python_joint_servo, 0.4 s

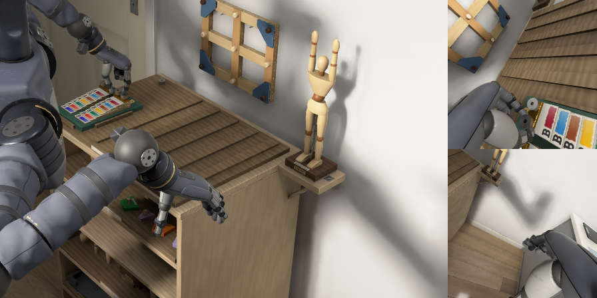R joints 107 108 -83 137 -83 73 -169, 341 -359 257, 0 0 -100, 94 34 0, 96, tips 15 -12 123, 21 106 124, 4 106 125, -13 107 122, -28 104 102. L joints 34 119 -78 112 -26 16 113, 309 545 76, 0 0 -100, -98 19 0, 9, tips 16 -29 124, 16 -62 125, 7 -44 63, -10 -42 56, -22 -41 51. Torso joints 643. Base. Camera 126 -1454 1109, 21 82 -53, 97 -23 4
right.servo_j([1.872, 1.883, -1.441, 2.398, -1.448, 1.283, -2.941])
right.gripper.move(0.096)
right.move_thumb(0.015, -0.012, 0.123)
right.move_index(0.021, 0.106, 0.124)
right.move_middle(0.004, 0.106, 0.125)
right.move_ring(-0.013, 0.107, 0.122)
right.move_little(-0.028, 0.104, 0.102)
left.servo_j([0.593, 2.084, -1.365, 1.954, -0.461, 0.279, 1.976])
left.gripper.move(0.009)
left.move_thumb(0.016, -0.029, 0.124)
left.move_index(0.016, -0.062, 0.125)
left.move_middle(0.007, -0.044, 0.063)
left.move_ring(-0.010, -0.042, 0.056)
left.move_little(-0.022, -0.041, 0.051)
torso.move(0.643)
base.move(0.000, 0.000, 0.000)

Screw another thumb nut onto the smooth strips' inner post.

right.servo_j([1.872, 1.883, -1.440, 2.401, -1.448, 1.284, -2.938])
left.servo_j([0.055, 2.207, -1.045, 2.220, 0.136, -0.448, 2.290])
left.gripper.move(0.014)
left.move_thumb(0.016, -0.026, 0.124)
left.move_index(0.015, -0.067, 0.125)
left.move_ring(-0.010, -0.041, 0.056)
left.move_little(-0.021, -0.041, 0.051)
